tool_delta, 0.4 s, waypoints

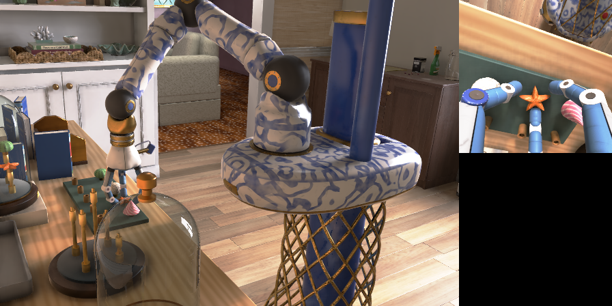R -258 513 1095, 1 100 0, 32 -1 -95, 44, tips 0 -30 146, 26 15 147, -26 15 146. Base. Camera 547, 1 33 94, 100 -4 0

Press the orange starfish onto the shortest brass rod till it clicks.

R500500500500500500493t500504500i495497500m504498500 B500500500
